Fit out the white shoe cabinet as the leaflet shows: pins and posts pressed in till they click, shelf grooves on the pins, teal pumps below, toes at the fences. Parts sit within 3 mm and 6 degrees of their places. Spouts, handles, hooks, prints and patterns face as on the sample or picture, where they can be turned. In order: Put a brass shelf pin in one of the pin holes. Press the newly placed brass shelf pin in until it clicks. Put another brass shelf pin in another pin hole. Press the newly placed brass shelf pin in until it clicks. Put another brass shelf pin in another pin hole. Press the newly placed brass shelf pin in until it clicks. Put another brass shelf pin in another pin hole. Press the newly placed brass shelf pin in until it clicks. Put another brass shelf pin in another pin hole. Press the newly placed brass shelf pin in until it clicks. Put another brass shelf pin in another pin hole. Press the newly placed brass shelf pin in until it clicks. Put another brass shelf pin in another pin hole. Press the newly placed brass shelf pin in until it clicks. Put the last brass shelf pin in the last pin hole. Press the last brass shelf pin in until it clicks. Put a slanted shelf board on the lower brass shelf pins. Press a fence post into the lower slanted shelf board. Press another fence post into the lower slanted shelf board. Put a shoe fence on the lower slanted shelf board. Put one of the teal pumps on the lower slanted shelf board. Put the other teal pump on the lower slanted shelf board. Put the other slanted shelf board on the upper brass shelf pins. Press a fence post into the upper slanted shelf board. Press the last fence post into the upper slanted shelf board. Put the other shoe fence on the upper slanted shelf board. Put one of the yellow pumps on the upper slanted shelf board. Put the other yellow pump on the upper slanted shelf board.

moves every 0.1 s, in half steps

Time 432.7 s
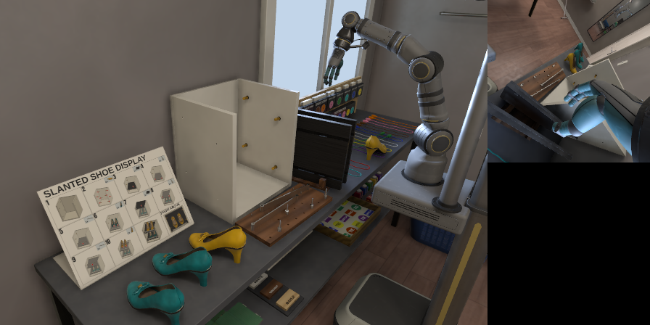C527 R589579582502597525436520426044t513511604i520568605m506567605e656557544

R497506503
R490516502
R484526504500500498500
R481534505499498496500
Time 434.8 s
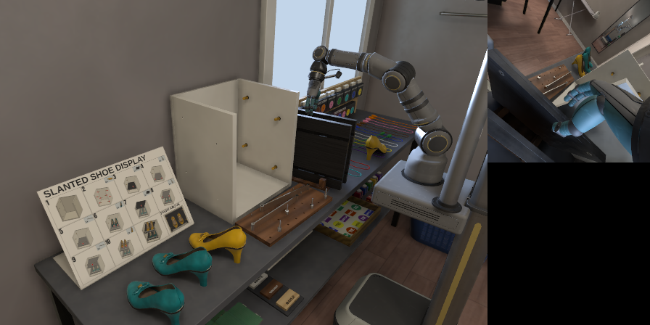C527 R574610586508599512447514416044t513511604i520568605m506567605e638568551

R499540502
R499554502e492504492
R498570500e489506490
R500580500e488508491
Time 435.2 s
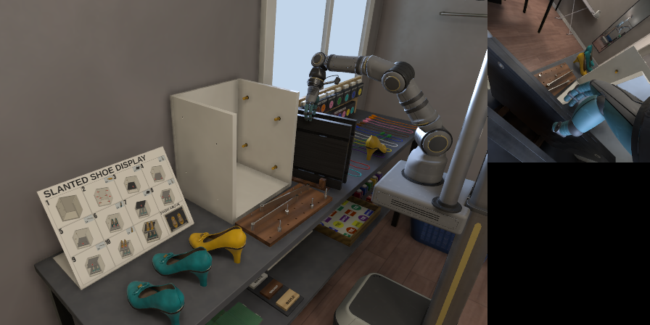C527 R573618586508599512447514416044t513511604i520568605m506567605e637568550

R500576502
R500562502
R500546502
R502534501
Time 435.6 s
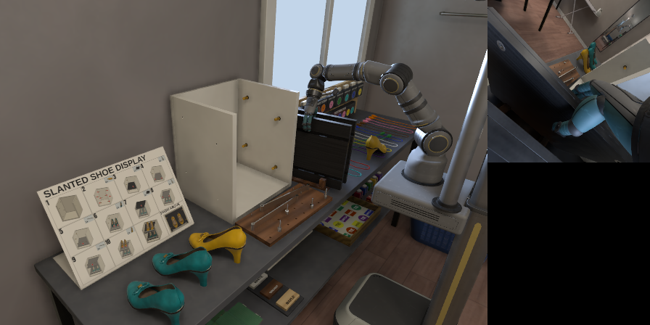C527 R573629586508599512447514416044t513511604i520568605m506567605e635569550

R502522501
hold
hold
Rt500503500i500497500m500497500
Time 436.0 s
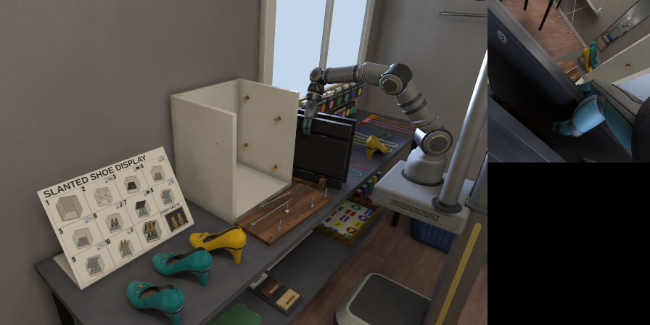C527 R573631586508599512447514416044t513511604i520568605m506567605e635570550

Rt500505500i500495500m500495500
Rt500505500m500495500
Rt500505500i500495500m500495500
Rt500504500i500496500m500495500
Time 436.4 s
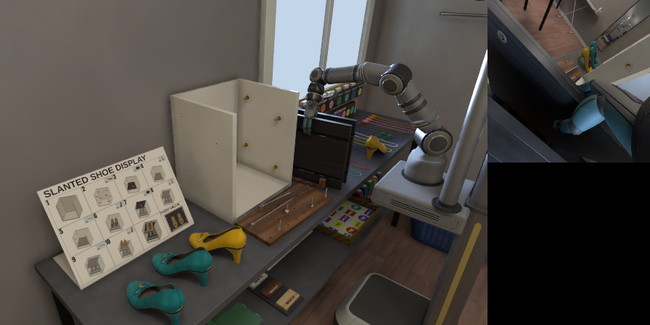C527 R573631586508599512447514416033t513516605i520562605m506562605e635570550

Rt500504500i500496500m500495500
Rt500504500i500496500m500495500
Rt500504500i500496500m500495500
Rt500504500i500496500m500495500
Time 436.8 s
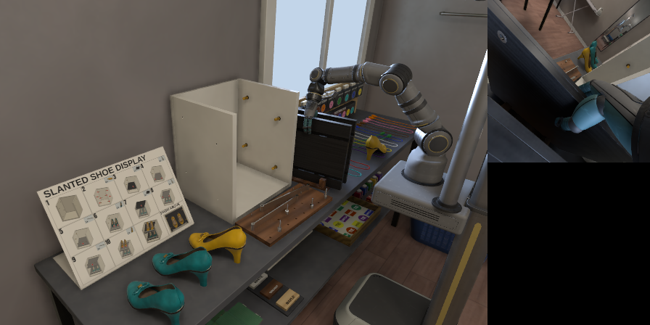C527 R573631586508599512447514416023t513521605i520557605m506556605e635570549

Rt500505500i500496500m500495500
Rt500505500i500496500m500495500
Rt500505500i500496500m500495500
Rt500505500i500496500m500495500
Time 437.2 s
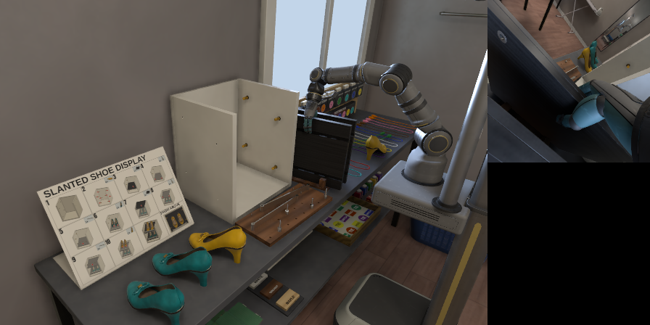C527 R573631586508599512447514416013t513526605i520553605m506550606e635570549

Rt499500500i500495500m500499500
Rt501511497i499496499m499495498
Rt504531484i497486494m499485491
Rt508545468i496477488m498477484
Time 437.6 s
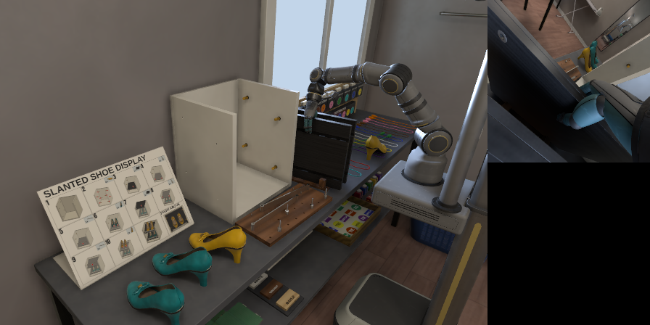C527 R573632586508599512447514416007t513529604i519550605m507548605e635570550

Rt509547462i496475486m497475482
Ri496475486m496474482
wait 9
R502494500
hold
hold
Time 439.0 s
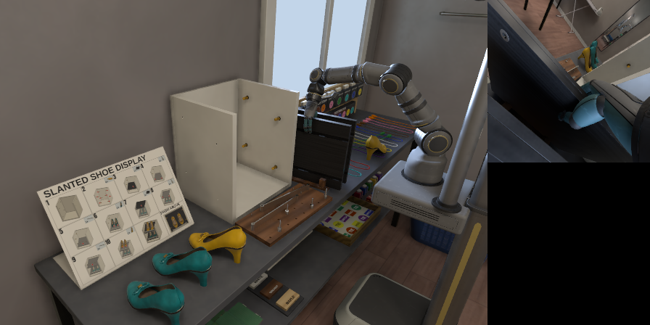C527 R573632586508599512447514416006t513530604i520549604m505548605e635570549

R502486500
R502478500
R502468500
R502458500
R504446499
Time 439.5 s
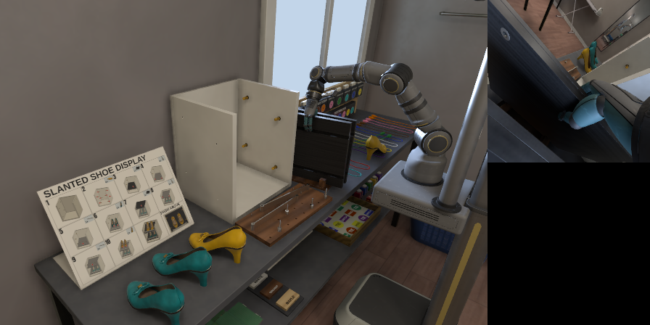C527 R573629586508599512447514416006t513530604i520549604m505548605e636569549

R509426496
R529414485500498500500
R553408471502494500500t508545464m498473481
R578410455505492497500
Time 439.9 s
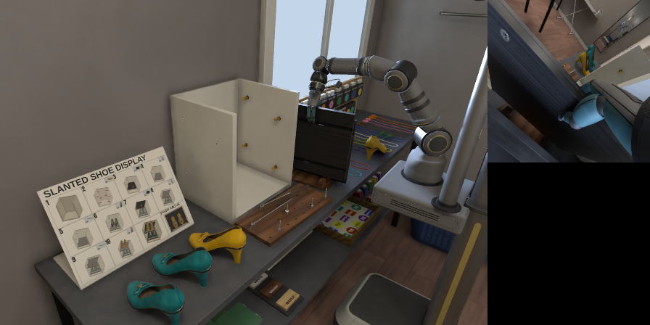C527 R576618585508599512448515416006t513530604i520549604m505548605e640566548

R594412445507490496500
R600416438509486494500
R603418433509484494500
R602420427511480493500
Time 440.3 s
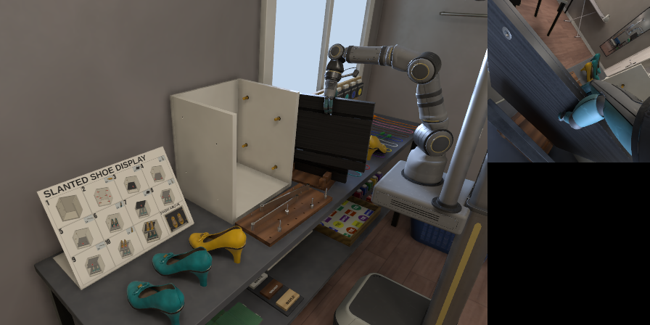C527 R591606576509598517454520414006t513530604i520549604m505548605e657557543

R597424422513474493500
R581432417517468492500
R561446418521464491500
R535462420522462491500
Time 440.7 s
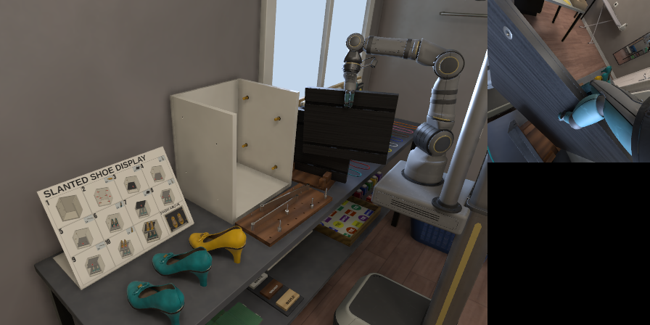C527 R604596564509596527468528410006t513530604i520549604m505549605e675555543

R513476423525460492500
R493488426525458494500
R481496426526458496500
R472502424526460498500
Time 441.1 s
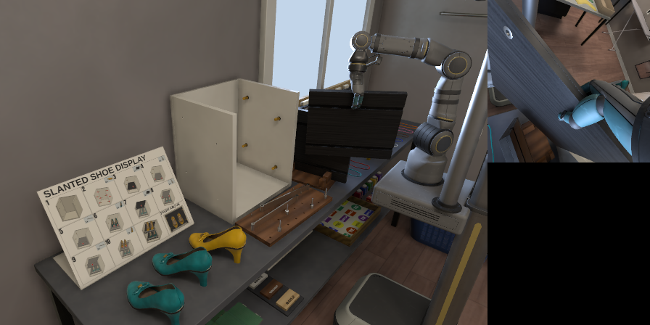C527 R604594553505591541488541409006t513530604i520549604m505549605e677555543

R467506421526460498500
R466510417529462500500
R463512412529462501500
R462512408531462503500
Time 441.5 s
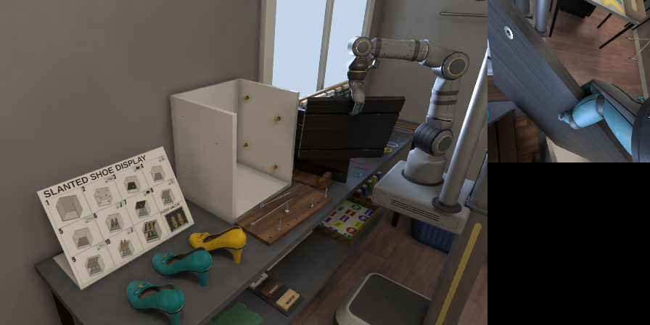C527 R599596541496585553507553416006t513530604i520549604m505549605e673554540

R461514404532462505500
R459514403530462507500
R459516405531462509500
R456518410529462510500
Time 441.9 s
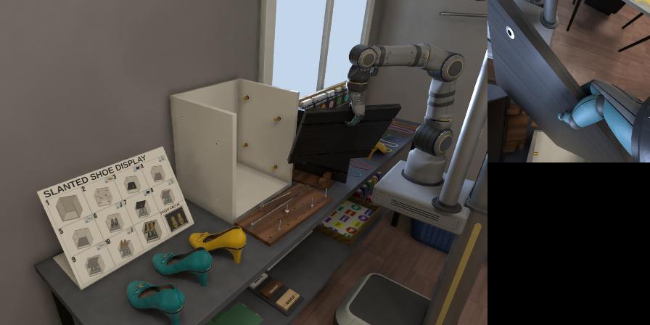C527 R592599526482575564521566428006t514530604i520549604m505549605e667555536

R455520414529462512500
R451524423529462512500
R449526432528462514500e465512455
R448528442526462514500
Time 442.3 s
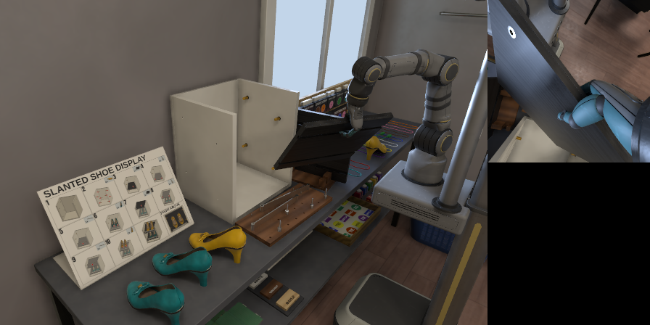C527 R584603514464564568530577444006t514530604i520549605m505549605e660557530

R446530453524460517500
R444530464523462517500
R447530473520462516500
R451526483518468514500t506545465m498472480
